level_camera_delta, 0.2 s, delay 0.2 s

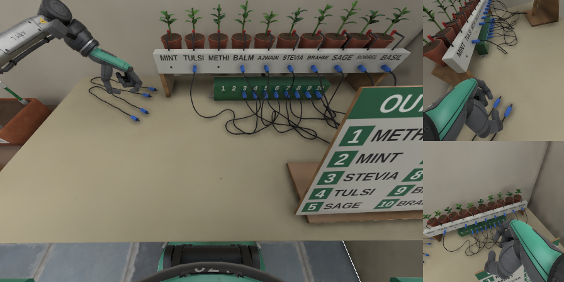R 288 -17 194, -61 76 21, 52 20 83, 14, tips 17 26 106, 17 68 108, 6 43 74, -10 41 66, -22 39 60. L -289 315 412, -4 93 -35, -89 -19 -41, 14, tips 18 -26 106, 17 -67 108, 6 -44 74, -10 -40 66, -21 -39 59. Base. Head 0 43. Camera 409, 0 82 57, 100 0 0

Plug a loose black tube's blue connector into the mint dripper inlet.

R501500500500500500501t500500499i499500500m500500500r500499500l500500500 L497515513499467486499t500500500i500500500m500500500r500501500l500500500 B500500500
